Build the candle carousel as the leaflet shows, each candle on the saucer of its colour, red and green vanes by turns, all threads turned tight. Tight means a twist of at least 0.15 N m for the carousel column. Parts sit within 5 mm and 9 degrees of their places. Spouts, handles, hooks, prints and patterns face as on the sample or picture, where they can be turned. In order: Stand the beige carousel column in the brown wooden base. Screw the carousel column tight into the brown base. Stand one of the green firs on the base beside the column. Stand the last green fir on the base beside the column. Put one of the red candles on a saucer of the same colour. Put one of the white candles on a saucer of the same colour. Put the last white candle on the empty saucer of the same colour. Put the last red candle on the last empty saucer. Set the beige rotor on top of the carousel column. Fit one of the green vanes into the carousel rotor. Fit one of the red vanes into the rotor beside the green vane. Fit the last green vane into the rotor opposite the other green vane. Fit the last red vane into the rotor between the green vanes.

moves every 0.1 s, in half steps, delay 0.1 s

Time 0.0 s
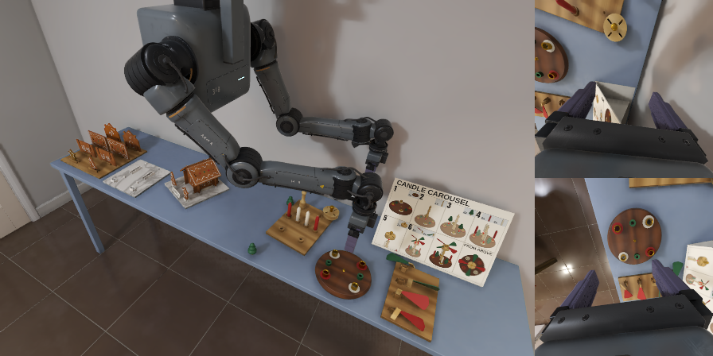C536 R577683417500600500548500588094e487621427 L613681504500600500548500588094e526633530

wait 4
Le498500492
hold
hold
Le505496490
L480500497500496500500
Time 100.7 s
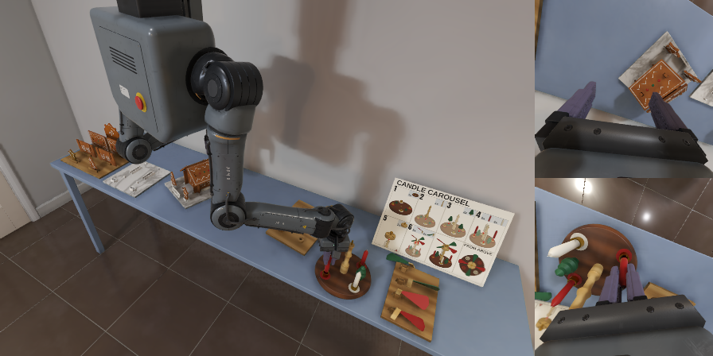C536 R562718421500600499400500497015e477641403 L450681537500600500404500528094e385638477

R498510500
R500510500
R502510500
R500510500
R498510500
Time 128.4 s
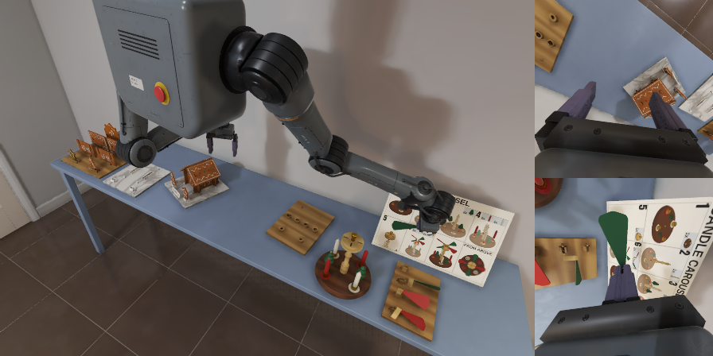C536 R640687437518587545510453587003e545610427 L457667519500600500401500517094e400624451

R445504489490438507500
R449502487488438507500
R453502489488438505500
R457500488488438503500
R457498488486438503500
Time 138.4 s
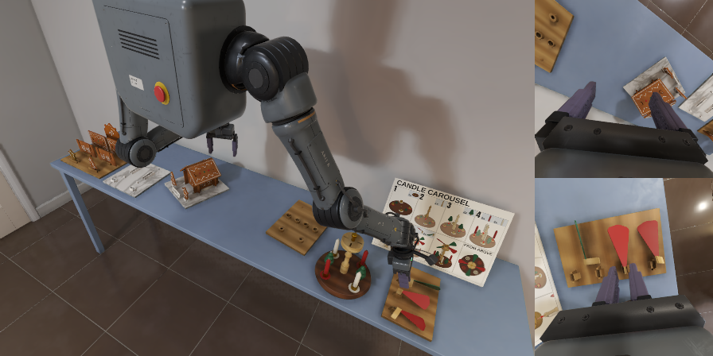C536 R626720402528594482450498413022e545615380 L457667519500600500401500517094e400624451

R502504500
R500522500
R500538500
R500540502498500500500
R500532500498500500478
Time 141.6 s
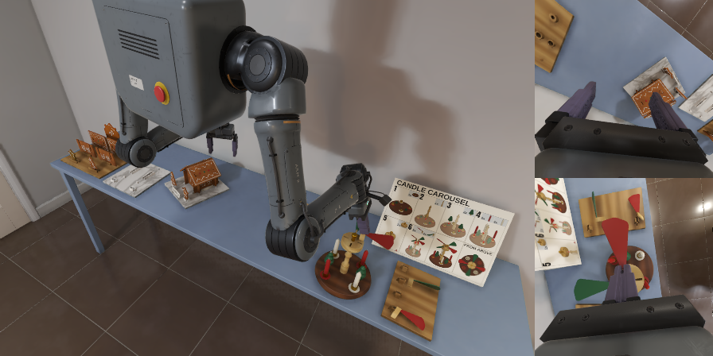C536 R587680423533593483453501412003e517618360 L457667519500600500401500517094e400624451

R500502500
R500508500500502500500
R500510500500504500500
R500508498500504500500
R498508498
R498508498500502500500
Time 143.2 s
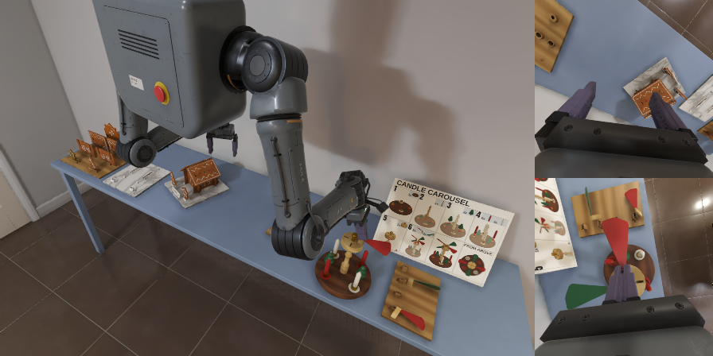C536 R587687423532593481449500414003e521617360 L457667519500600500401500517094e400624451

R500514498
R500516498
R500516498
hold
hold
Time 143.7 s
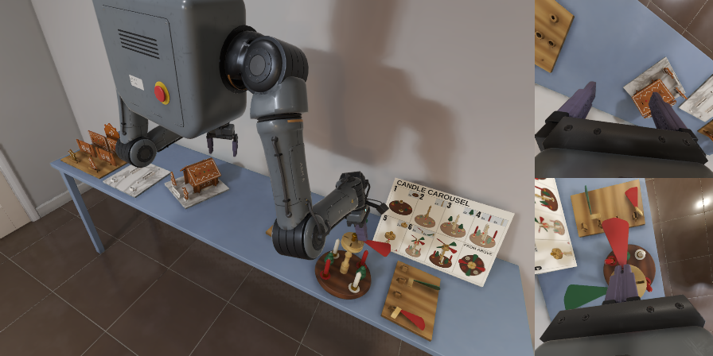C536 R587688423531593482449500414003e520618360 L458667518500600500401500517094e400624451

hold
R500518496
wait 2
R498510498
R496502500500496498500
R500500504500472500500
R505500510500446500500
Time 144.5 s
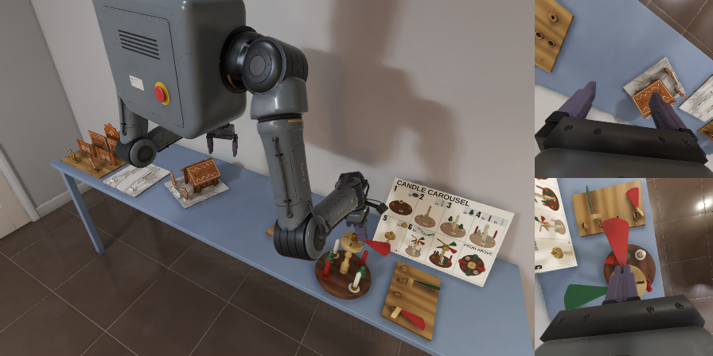C536 R587688423534593485457500410003e522616358 L457667519500600500401500517094e400624451

R505500516500432500500
R503500518500428500500e526472465
R499500518500424500500e532468466
R497500518500424500500e542462466
R495500518500424500500e550456471
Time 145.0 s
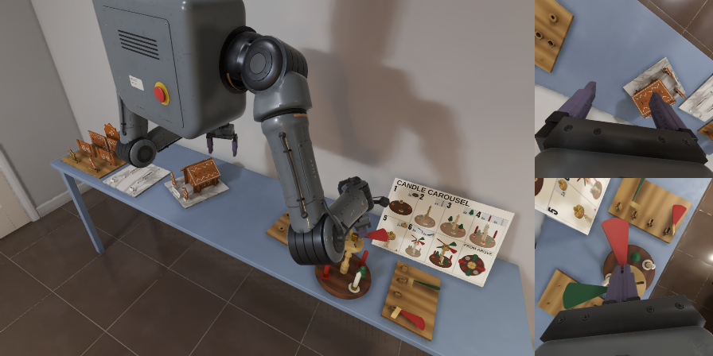C536 R588688428536593509525500403003e530608348 L457667519500600500401500517094e400624451

R493500516500426500500e551456477
R491500514500426500500e551456481
R489500513500426502500e549460489
R489500509500434502500e542466496
R492500508500446500513e534474500
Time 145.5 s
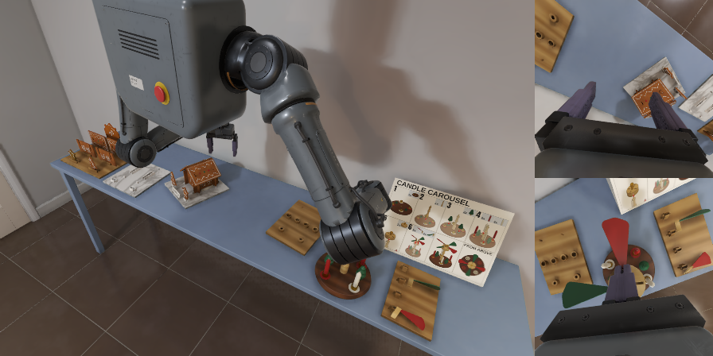C536 R585688432519593532584501446003e544596344 L457667519500600500401500517094e400624451

R494500504500470500500
hold
hold
R502500500500500500500
hold
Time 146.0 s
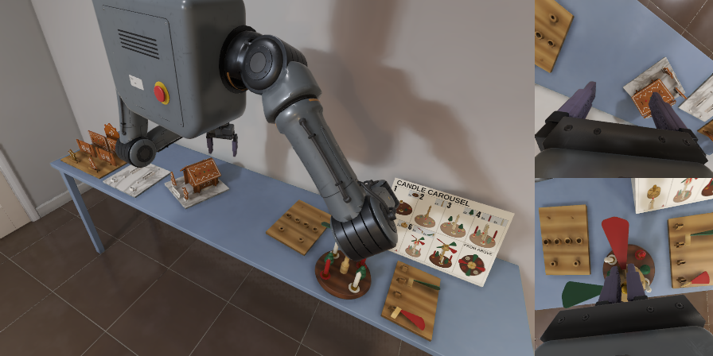C536 R584688432517593533589501454016e546595344 L457667519500600500401500517094e400624451

hold
hold
R500482502
R500464502
R500456500
R498460498
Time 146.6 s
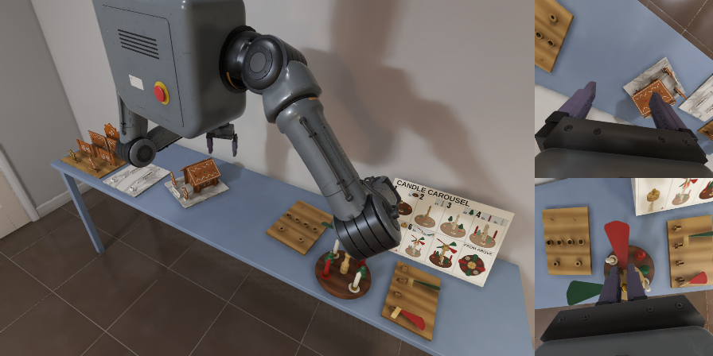C536 R584683433517593533589500454016e548591342 L457667519500600500401500517094e400624451

R500476500
hold
hold
hold
B500500501
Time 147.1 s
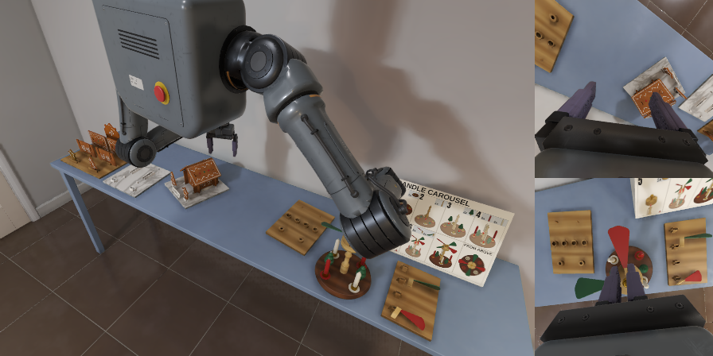C536 R584678433517593533589501454016e549590341 L457667519500600500401500517094e400624451

B504499509
B512497523
B521495539
B527493552
B532493561
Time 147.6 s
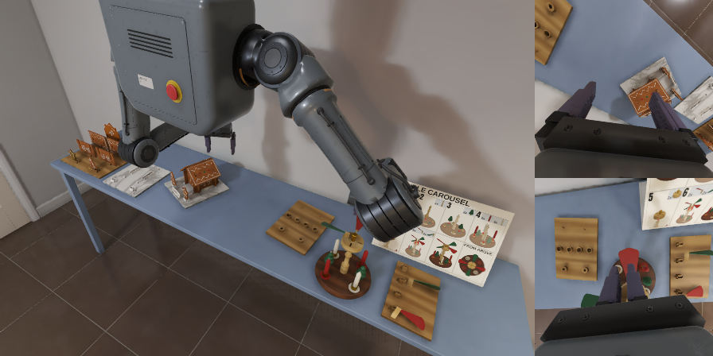C536 R589679453513593535593500464016e564590358 L454667524500600500400500506094e404624451

B534493566
B535492567
B533493564
B528494556
B522495543
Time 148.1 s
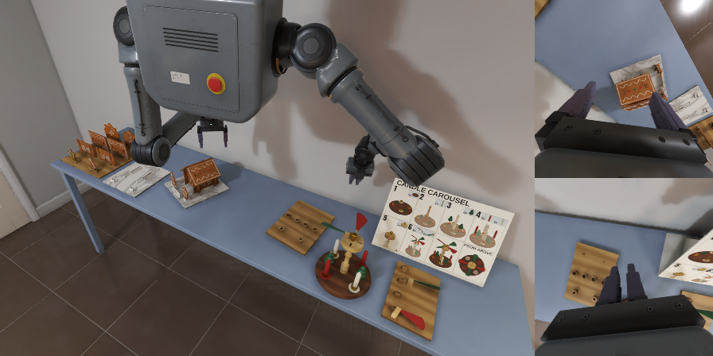C536 R592678502503593537599500489016e591590401 L442667536500600500402500479094e413624451

B515496529
B506498513
hold
hold
hold
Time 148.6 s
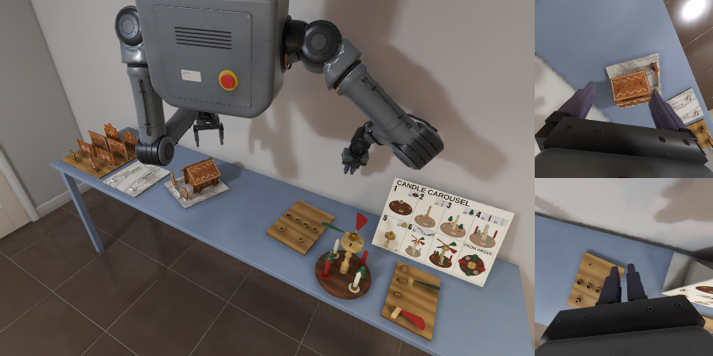C536 R591679508502593537600501493016e595590411 L440667536500600500403500476094e415624452

hold
hold
R505488478 L501476524514512503500
R512474457 L501450550528524506500
R519464441 L502436566538532504500
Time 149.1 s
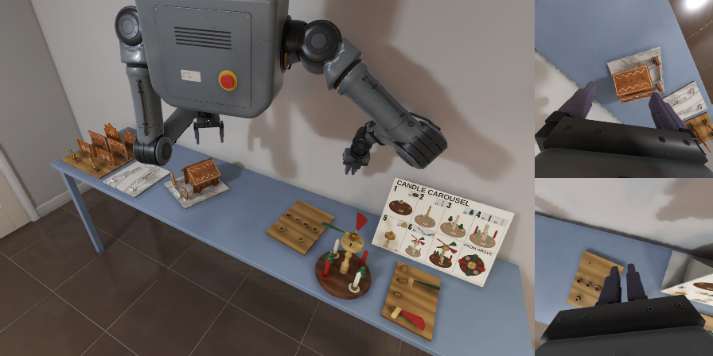C536 R593675502502593537600500493016e597585407 L441660544498599514401500488094e410625455

R522462433e501440444 L504428574544536503500
R518464437e489454443 L506422576544536501500
R513472451e477478451 L508422575544536499500
R510484473e480496471 L508428569540534494500
R502496492 L505442554532528494500
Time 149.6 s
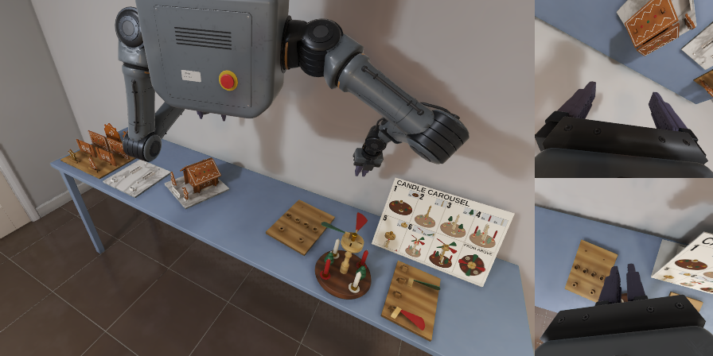C536 R597667489502593537600501493016e594575393 L442641562509587548402500519094e403625461

L506468530518514497500
hold
L496498502502500500500
hold
hold
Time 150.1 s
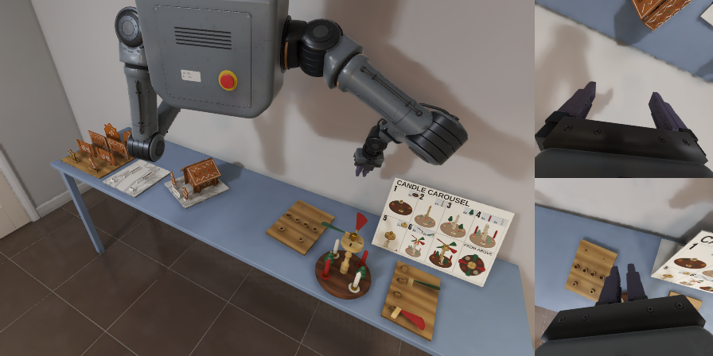C536 R597667489502593537600501493016e594575394 L443637566514583555403500525094e404626461

L500502500
R500506500 L500506500e504506498
R500516500e500516500 L500516500e506516498
R500526500e500526500 L502526500e504526500
R500534500e500534500 L500534500e502534500
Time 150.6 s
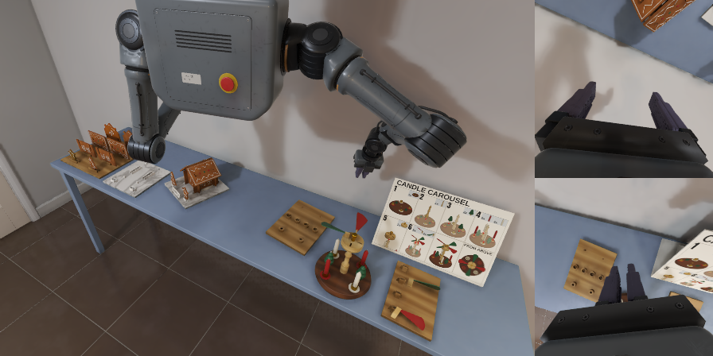C536 R597672489502593537600501493016e594578394 L443641566514583555403500525094e404629461

R500542500e498540500 L500542500e494538500
R500550500e498546502 L500550500e480538501
R498548500e498544502 L500548500e484538501
R500542500e500540500 L500542498e496540500
R502538500e500540500 L502540498e504540498
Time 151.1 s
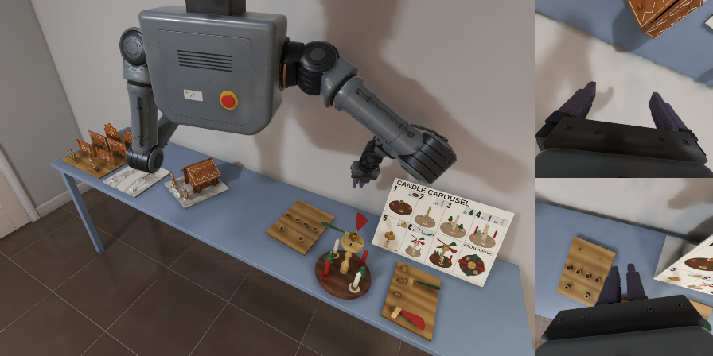C536 R597684489502593537600501493016e593590394 L443654566514583555403500525094e401640461

R500540500e500540500 L500540500e502540498
R498540500e500540500 L500542502e500540500
R500542500e500542500 L500542500e498540500
R502538500e500540500 L500538500e504542498
R500538500e500540500 L500540500e506542498
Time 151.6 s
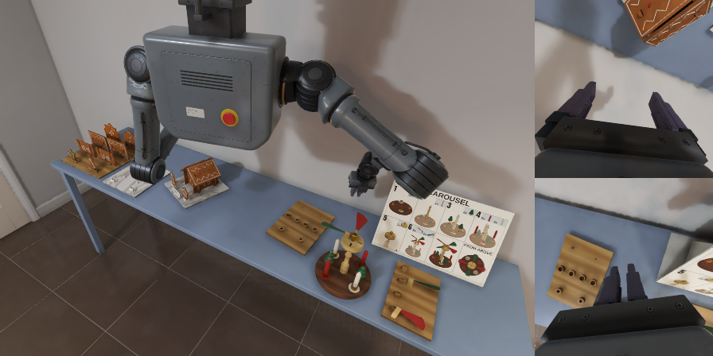C536 R597695489502593537600501493016e593601394 L443664566514583555403500525094e401651461

R500542500e500542500 L500542500e502542500
R500542500e500542500 L500540500e500540500
R500540500e500540500 L500540500e502540500
R500540500e500540500 L500540500e502540500
R500540500e500542500 L500542500e498540500
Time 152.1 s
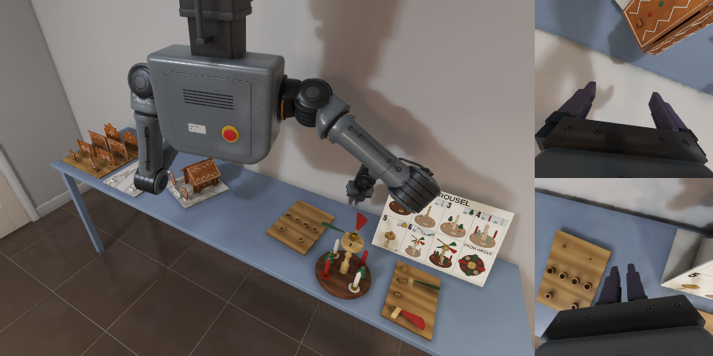C536 R597706489502593537600501493016e593613394 L443676566514583555403500525094e401663461

R500540500e500542500 L500540500e500540498
R500540500e500540500 L500542500e502540498
R500540500e500540500 L502542500e500540500
R500540500e500540500 L500538500e504542500
R500534500e500538500 L500532500e518544497
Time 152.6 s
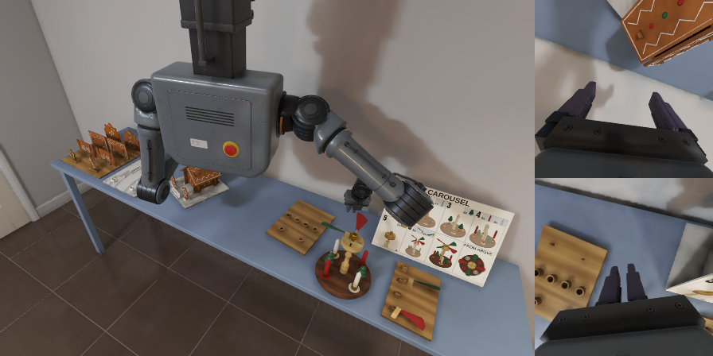C536 R597718489502593537600501493016e593624394 L443687566514583555403500525094e402674461

R500524500e502530498 L500524500e524538495
R500512500e500516500 L500512500e514520499
R500504500
hold
L500502500
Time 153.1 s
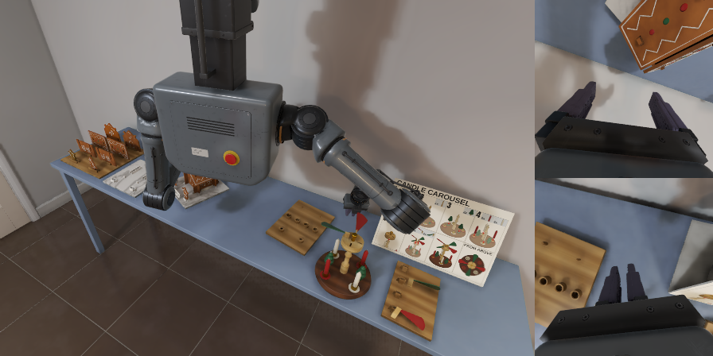C536 R597721489502593537600501493016e594628393 L443690566514583555403500525094e405679461

hold
hold
R525492481498508502497e479514483
R550484461496520506500e456530469
R570480438493534510500e440544467
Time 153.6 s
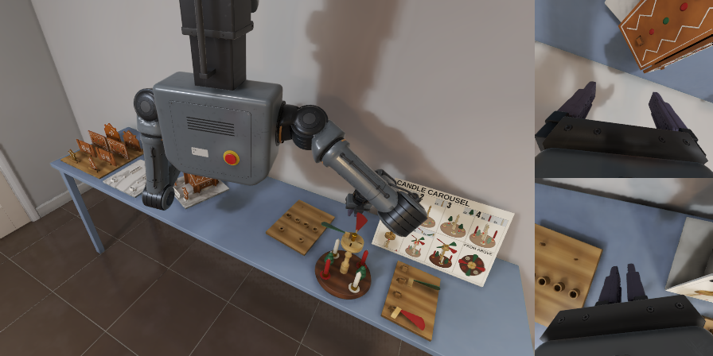C536 R602719485503593535599502486016e589632390 L443691566514583555403500525094e404679461

R578480424491544514500e443544475
R577486418491552516500e459530484
R573488418493556518500e479508489
R569490420495558520500e493492488
R563494421497560520500e501480486
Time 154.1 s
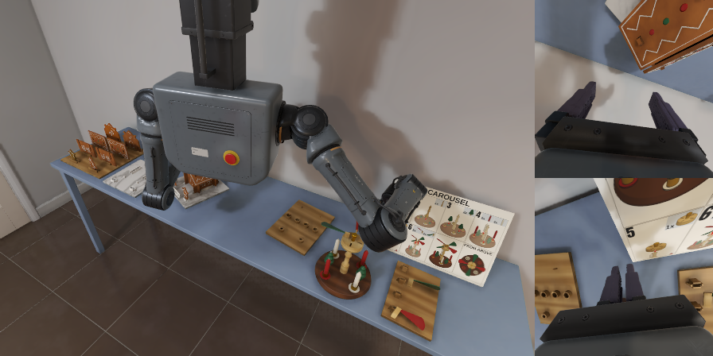C536 R623715463503596528579515440013e579637385 L443691566514583555403500525094e405679461

R558496425499558520500
R556496427501558518500
R554498425505560518500
R552502423507560518500
R553504421509560517500
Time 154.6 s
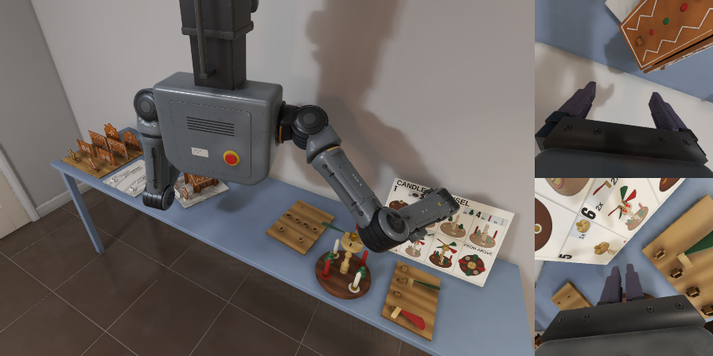C536 R638714441501595530529529409013e577635382 L443691566514583555403500525094e405679461

R553504419511558515500
R553508413513560515500
R555514405513560513500
R552520403514554509500
R545526406512546507500
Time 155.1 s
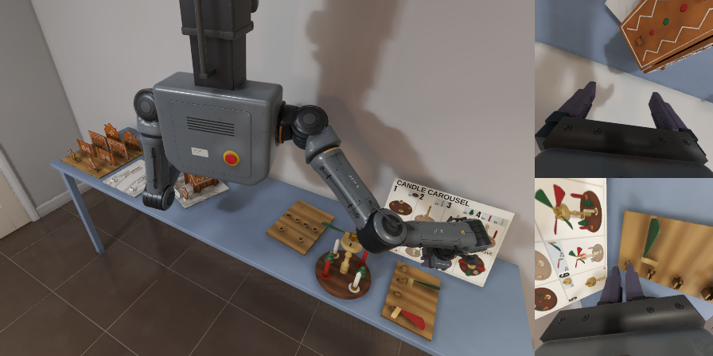C536 R652717416509591540473541413013e576635382 L443691566514583555403500525094e405679461

R532532424508532504500
R519530449504516500500
R509520476
R502508492500502500500
hold
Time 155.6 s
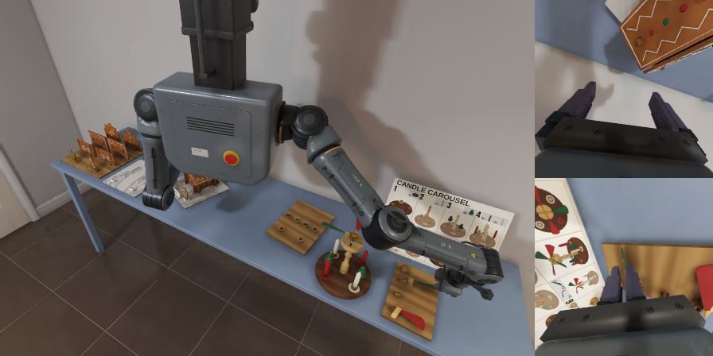C536 R657723404514589543459545421013e580635384 L443691566514583555403500525094e404679461

hold
R502512508
R505526514
R507532516502500500500
R505530514
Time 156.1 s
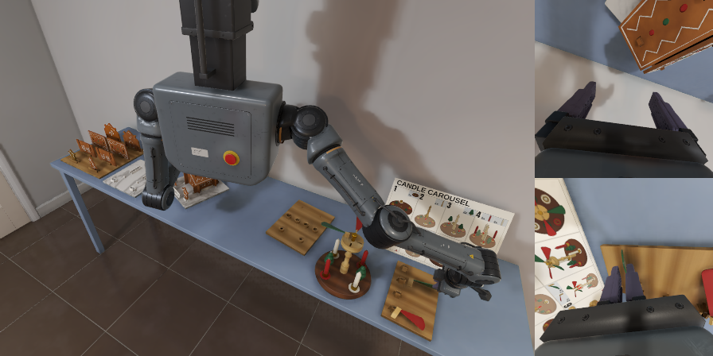C536 R658728406513589543458545421013e582637387 L443691566514583555403500525094e404679461

R505526512
R503522510500500500487
R502512508
R502504504
R500502500
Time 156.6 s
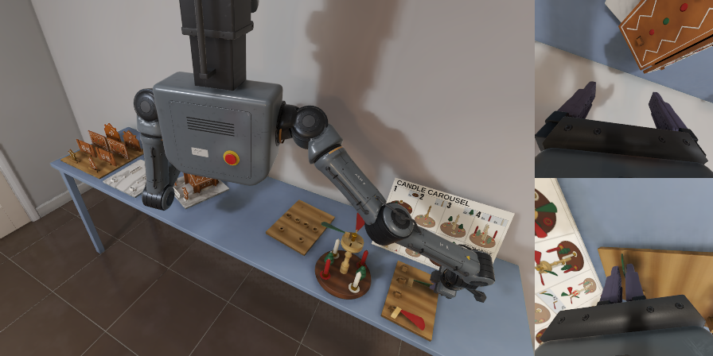C536 R659732409513589544458545421002e585638391 L443691566514583555403500525094e404679461

hold
R500500500
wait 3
R500470500e489498487
R500442500
R500446500500496500500
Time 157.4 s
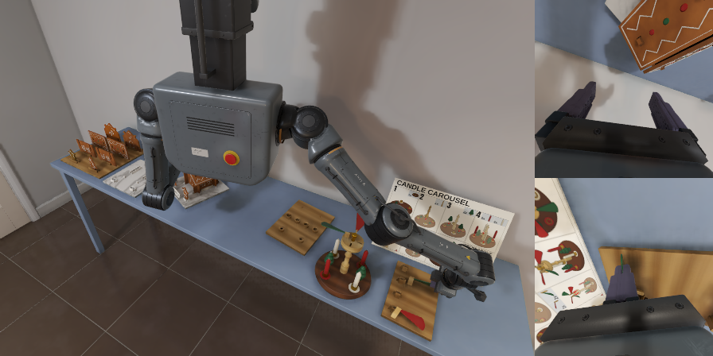C536 R659728409514589544459545421001e582637388 L443691566514583555403500525094e404679461

R502462504500490500500
R509482515500476500500
R513498521500464500500
R511504517500468500500
R505506512500474500500
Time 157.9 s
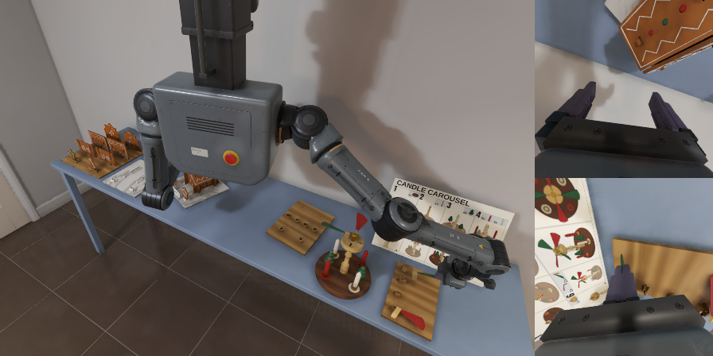C536 R661721412504589546477545414001e593630394 L443691566514583555403500525094e404679461

R502508508498478500500
R504506508498480500500
R508504508500480500500
R512502509500478498500
R512506507498476498500
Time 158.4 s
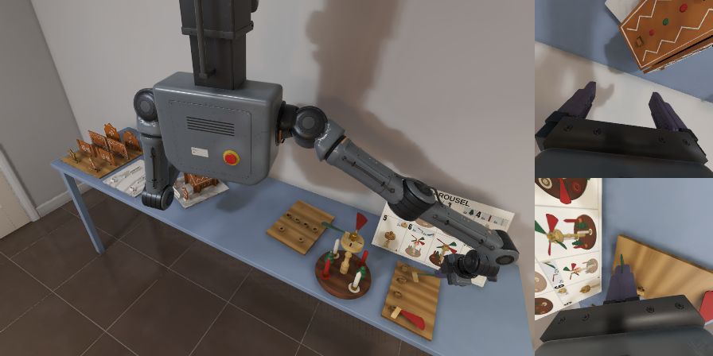C536 R663723415496589545494545411001e604626409 L443691566514583555403500525094e404679461

R504516506498476500500
R500526506500484500500
R500534502
R498534498
R500528498
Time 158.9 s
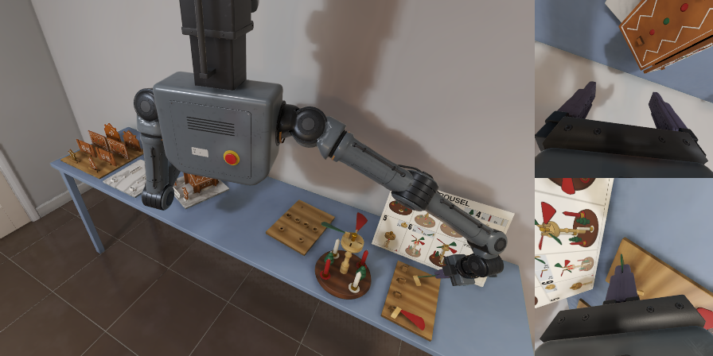C536 R664729416490589544507545411001e605626412 L443691566514583555403500525094e404679461

R500518500
hold
hold
hold
hold
hold
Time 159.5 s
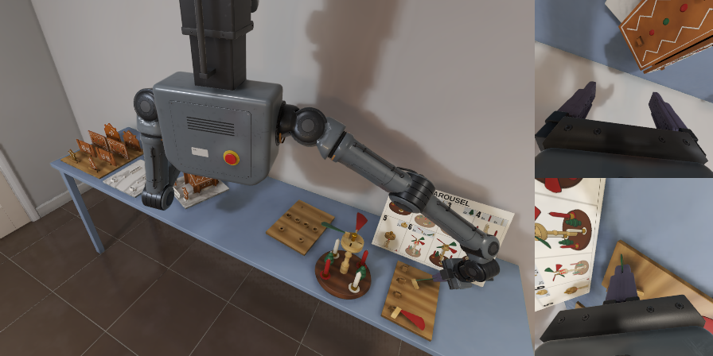C536 R664732416490589544507545411001e605628412 L443691566514583555403500525094e404679461

R500500498
hold
hold
hold
R500500500500500500533
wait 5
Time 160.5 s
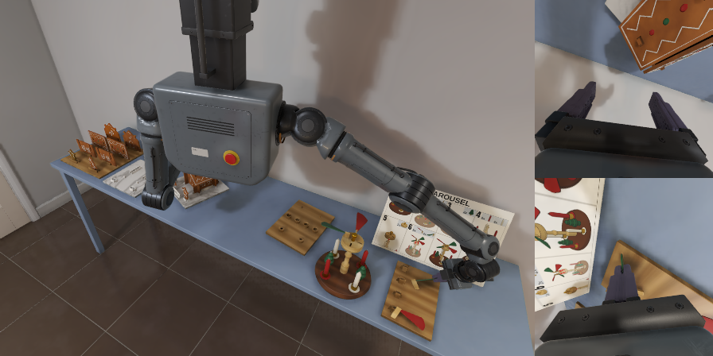C536 R664732416490589544507545411024e605628412 L443691566514583555403500525094e404679461

hold
hold
R500502498
R498506492
R499508488
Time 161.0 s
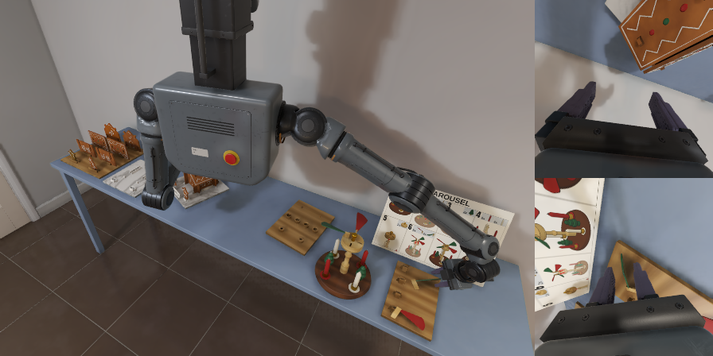C536 R663733415490589544507545411034e605628412 L443691566514583555403500525094e404679461

R499510488
R499508490
R500504492498500502500
R500502492494500502500
R502500496494500500500
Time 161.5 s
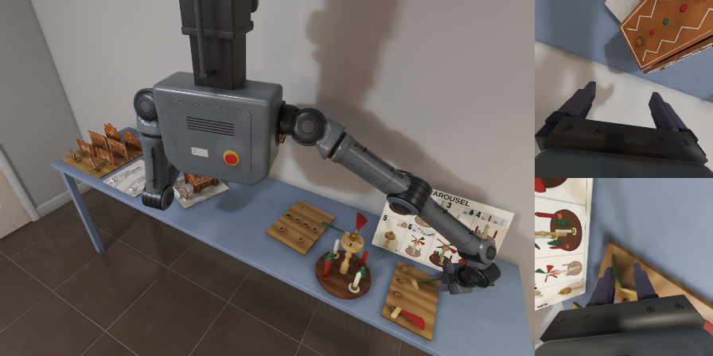C536 R663734412489590542507543410034e604629413 L443691566514583555403500525094e404679461

R502500496494500502500
R500500496494500502500
R500500498496500502500
R502500496494500502500
R502500498494500502500
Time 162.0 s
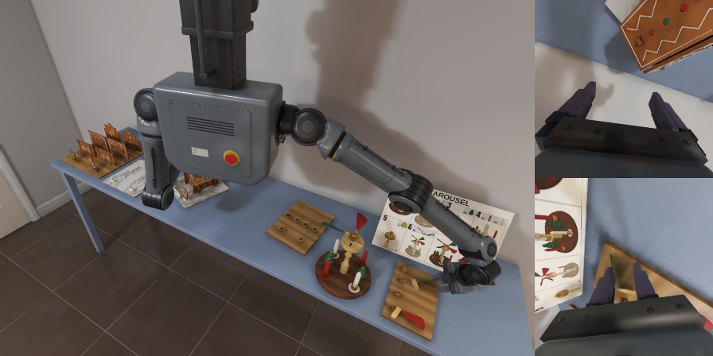C536 R664734411488592537506538408034e605628413 L443691566514583555403500525094e404679461

R502498498494500502500
R500500496494500500500
R500500496494500500500
R500500496496500502500
R502500498496500502500
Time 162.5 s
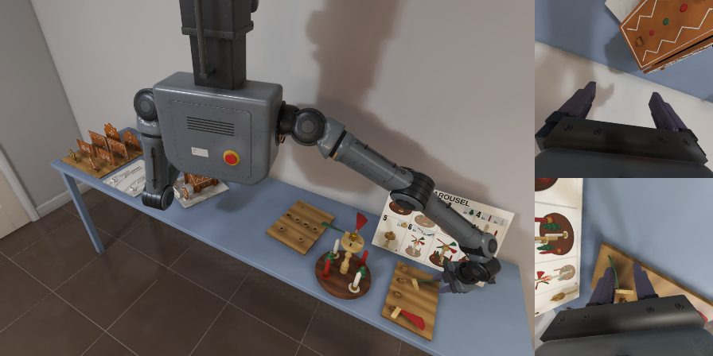C536 R664734411487594532505533406034e606627414 L443691566514583555403500525094e404679461

R502500498494500502500
R500500498494500502500
R500500498494500502500
R500500496494500502500
R502500498494500502500
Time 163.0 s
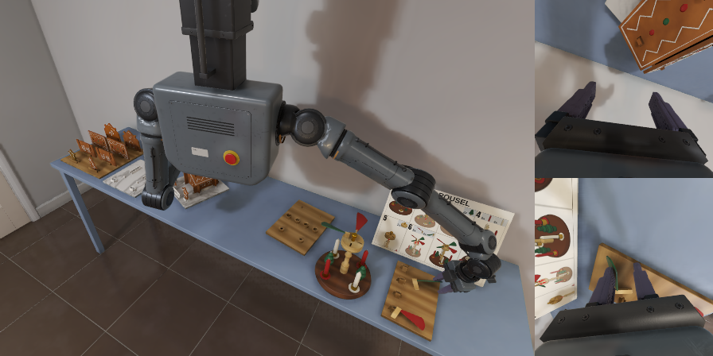C536 R664734410486595527505528404034e607626415 L443691566514583555403500525094e404679461

R502500498
R500500498496498500500
R500502496494500502500
R502502496494500502500
R502500498494500502500
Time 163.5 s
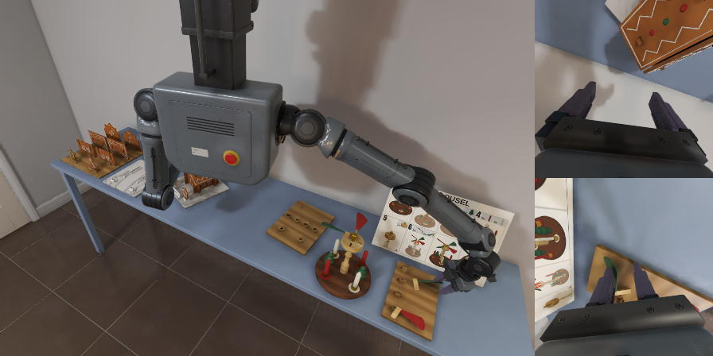C536 R664734409484596522505523403034e608625417 L443691566514583555403500525094e404679461

R502500496494500502500
R502500496494500500500
R500500498494500500500
R500500498494500502500
R500502498496500502500
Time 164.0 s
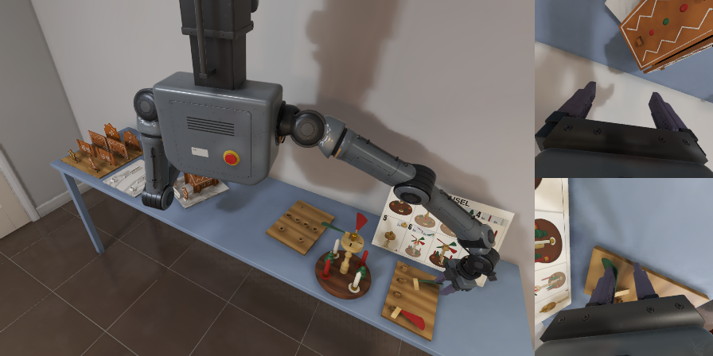C536 R665734408483597517505518402034e609624418 L443691566514583555403500525094e404679461

R502500498496500502500
R500500498494500502500
R502500498494500502500
R502502498494500502500
R500502498494500502500
